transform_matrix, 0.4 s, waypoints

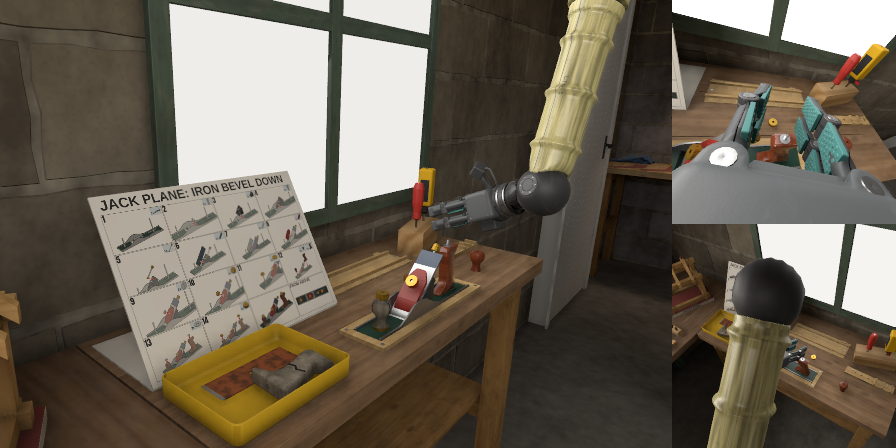R 714 -377 183, 65 -65 -40, -71 -71 0, 43. Base. Camera 773 658 426, 17 -95 -26, -98 -18 3
matrix: 0.283 -0.706 0.649 0.714 -0.279 -0.708 -0.649 -0.377 0.918 0.002 -0.397 0.183; gripper: 0.043
base: 0.000 0.000 0.000

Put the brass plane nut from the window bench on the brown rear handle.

matrix: 0.572 -0.667 0.477 0.746 -0.478 -0.744 -0.467 -0.395 0.666 0.039 -0.745 0.165
